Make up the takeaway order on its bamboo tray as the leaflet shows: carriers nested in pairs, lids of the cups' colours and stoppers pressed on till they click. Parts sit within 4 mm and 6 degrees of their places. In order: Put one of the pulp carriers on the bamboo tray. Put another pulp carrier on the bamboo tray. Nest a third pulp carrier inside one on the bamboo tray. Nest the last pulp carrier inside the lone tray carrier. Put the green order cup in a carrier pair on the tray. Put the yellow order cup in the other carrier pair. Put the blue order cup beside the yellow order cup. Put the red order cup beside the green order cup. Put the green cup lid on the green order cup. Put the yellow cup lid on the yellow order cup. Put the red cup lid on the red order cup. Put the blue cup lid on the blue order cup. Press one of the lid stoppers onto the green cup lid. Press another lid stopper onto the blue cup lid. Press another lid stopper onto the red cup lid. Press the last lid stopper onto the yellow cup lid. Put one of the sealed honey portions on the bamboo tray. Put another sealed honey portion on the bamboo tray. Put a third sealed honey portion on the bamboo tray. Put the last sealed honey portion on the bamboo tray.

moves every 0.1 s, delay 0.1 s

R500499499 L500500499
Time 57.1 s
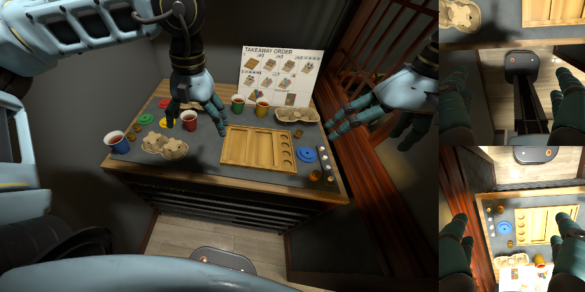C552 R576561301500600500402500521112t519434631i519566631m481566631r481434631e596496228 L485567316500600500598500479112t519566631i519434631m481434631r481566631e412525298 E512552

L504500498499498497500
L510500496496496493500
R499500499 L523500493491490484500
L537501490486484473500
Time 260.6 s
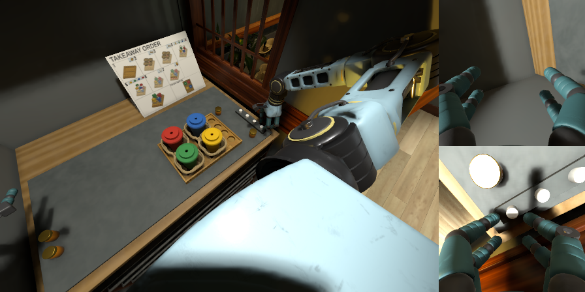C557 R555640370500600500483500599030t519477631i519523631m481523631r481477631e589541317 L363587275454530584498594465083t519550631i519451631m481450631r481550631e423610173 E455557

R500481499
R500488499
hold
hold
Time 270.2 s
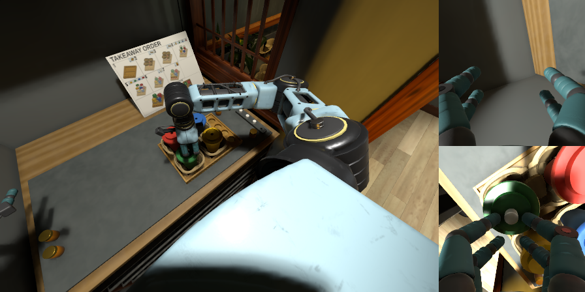C557 R473620321500600500481500598027t519478631i519521631m481520631r481481631e548574336 L363587275455530584498594465083t519550631i519451631m481450631r481550631e424610173 E455557

R512471516500494500500
R522467532500488500500r500497500
R535477549499482500500
R545492562499477500500m500501500r500499500
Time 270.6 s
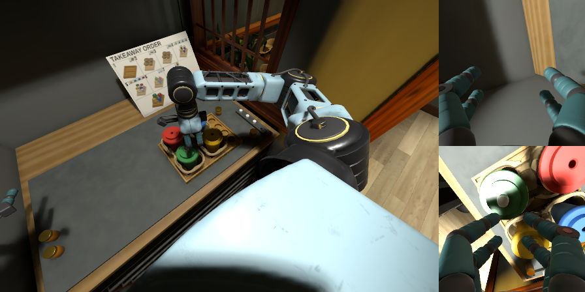C557 R479612330500600500471500596030t519477632i519523631m481522631r481477631e554568337 L363587275455530584498594465083t519550631i519451631m481450631r481550631e424610173 E455557

R550507570500475500500
R552518572500474500500
R553523573501473499500
R553526572501473499500
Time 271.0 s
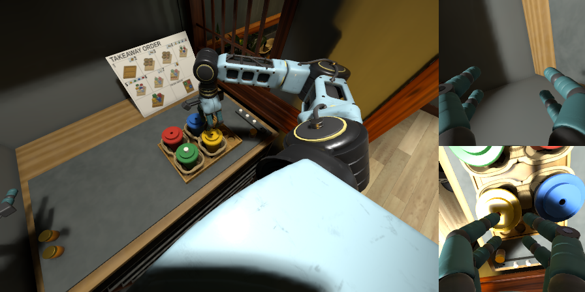C557 R492615349500600499449501586030t519477632i519523631m481523631r481477631e565563334 L363587275455530584498594465083t519550631i519451631m481450631r481550631e424610173 E455557

R553527573501473499500
R553527573501473500500
R553528572501473500500
R552528572502473500500e491506504
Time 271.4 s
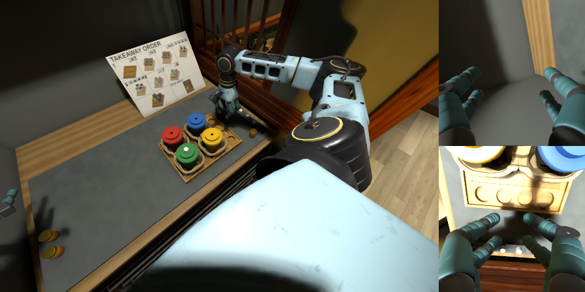C557 R510624376500600498423501564030t519477632i519523631m481523631r481477631e571560331 L363587275455530584498594465083t519550631i519451631m481450631r481550631e424610173 E455557

R551528569502474499500
R547526564502476499500
R538521551502480499500
R528515537502486499500
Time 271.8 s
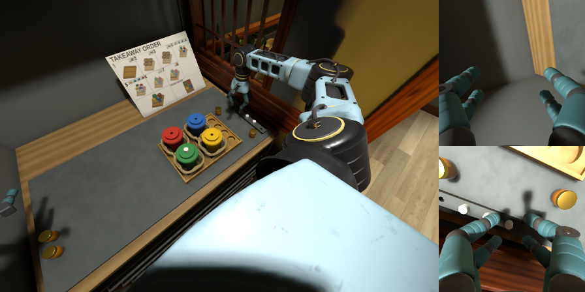C557 R525633397500600498409501542030t519477632i519523631m481523631r481477631e565564334 L363587275455530584498594465083t519550631i519451631m481450631r481550631e424610173 E455557

R516508521502491499500
hold
R502501502501498499500
hold
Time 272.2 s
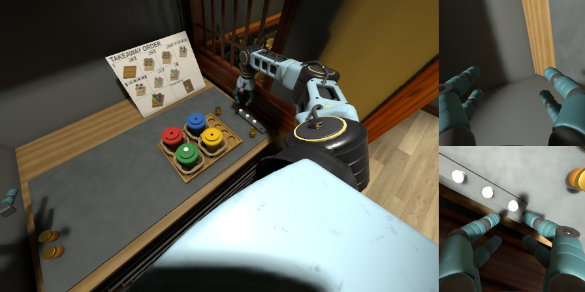C557 R529635403501600499406501534030t519477632i519523631m481523631r481477631e561566335 L363587275454530584498594465083t519550631i519451631m481450631r481550631e424610173 E455557

hold
hold
R498507499
R498515498501500501500
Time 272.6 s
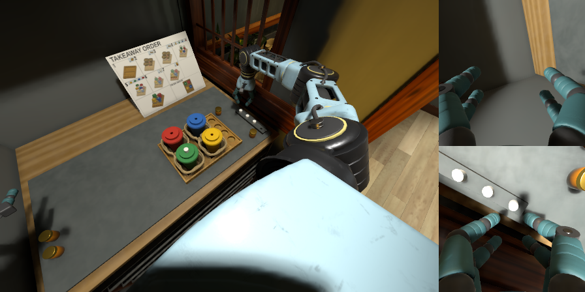C557 R529635403501600499406501534030t519477632i519523631m481523631r481477631e561566335 L363587275455530584498594465083t519550631i519451631m481450631r481550631e424610173 E455557

R498525498
R499530498
R500527499
R500519499
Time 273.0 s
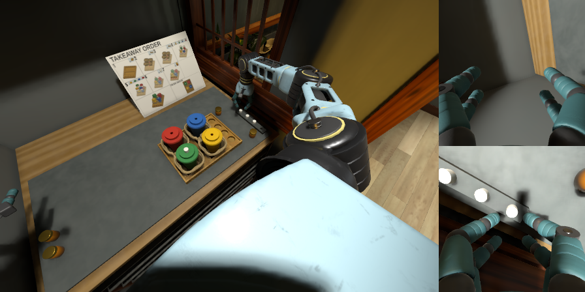C557 R528644403500600500406500534030t519477632i519523631m481523631r481477631e558570335 L363587275455530584498594465083t519550631i519451631m481450631r481550631e424610173 E455557

R500510498
R500504498
R500501498
Rt500506500i500495500m500495500r500505500
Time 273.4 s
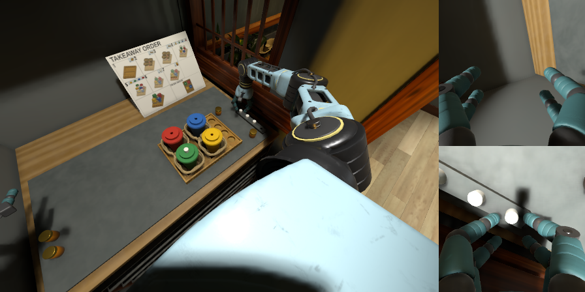C557 R528647403500600500406500534030t519477632i519523631m481523631r481477631e557571335 L363587275454530584498594465083t519550631i519451631m481450631r481550631e424610173 E455557

hold
Rt500506500i500495500m500495500r500505500
Rt500506499i500495500m500495500r500505500
Rt500506500i500495500m500495500r500505500
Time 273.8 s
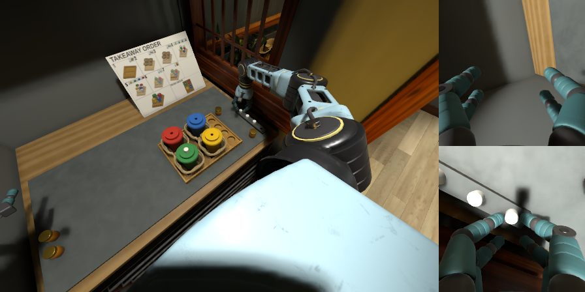C557 R528647403500600500406500534018t519484631i519518631m481518631r481482631e557571335 L363587275455530584498594465083t519550631i519451631m481450631r481550631e424610173 E455557

Rt500506500i500495500m500495500r500505500
Rt500500499i500500499m500495500r500505500
Rt500499499i500500499m500495500r500505500
Rt500508497i500489496m500492497r500508497
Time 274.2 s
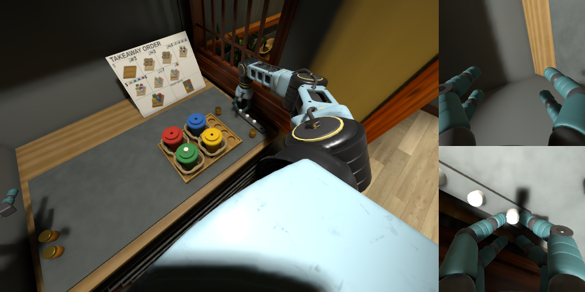C557 R528647403500600500406500534016t519485631i519517631m481512631r481488631e557571335 L363587275455530584498594465083t519550631i519451631m481450631r481550631e424610173 E455557

Rt500514495i500480492m500485492r500515492
Rt500518492i500474488m500480488r500520488
Rm500484491r500516491
Rm500486492r500514492
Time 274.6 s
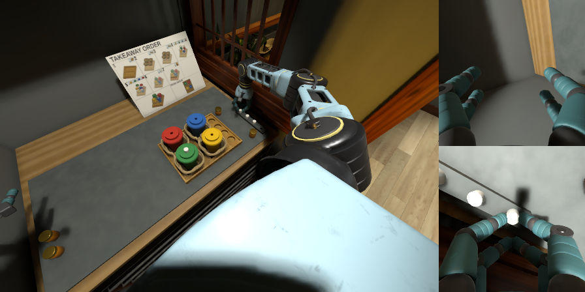C557 R528647403500600500406500534011t519488630i519515631m481505628r481495628e557571335 L363587275454530584498594465083t519550631i519451631m481450631r481550631e424610173 E455557

Rt500516493
hold
hold
hold
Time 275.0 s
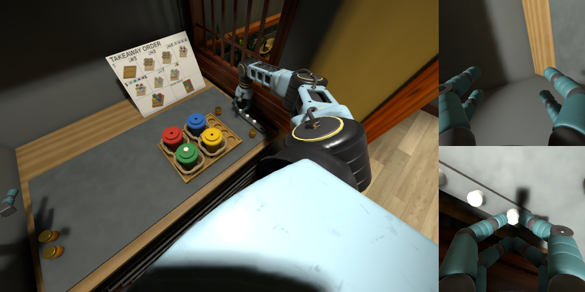C557 R528647403500600500406500534011t519488630i519515631m481505628r481495628e557571335 L363587275454530584498594465083t519550631i519451631m481450631r481550631e424610173 E455557

hold
R499498498
hold
hold
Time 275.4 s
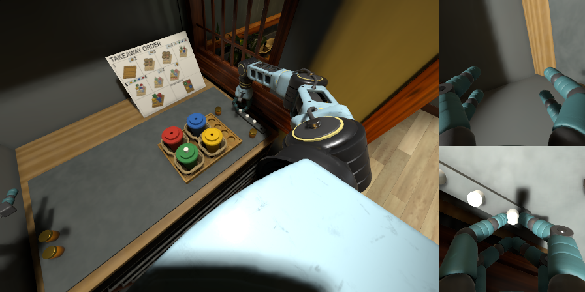C557 R528647403500600500406500534011t518488630i519515631m481505628r481495628e557571335 L363587275454530584498594465083t519550631i519451631m481450631r481550631e424610173 E455557

hold
R499490499
R499479498
R498463498
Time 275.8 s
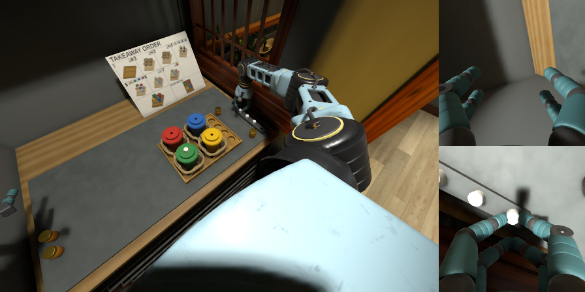C557 R528645403500600500406500534011t518488630i519515631m481505628r481495628e558570335 L363587275454530584498594465083t519550631i519451631m481450631r481550631e424610173 E455557

R495451495
R482447485
R465449474
R448455463e504488501
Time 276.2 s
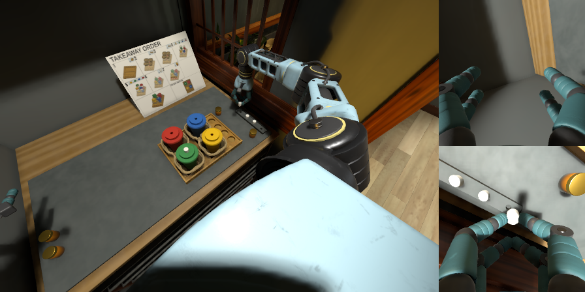C557 R523630399500600501406500534011t518488630i519515631m481505628r481495628e563565334 L363587275454530584498594465083t519550631i519451631m481450631r481550631e424610173 E455557

R437460455e497491503
R431463451
R429465449
R428466449
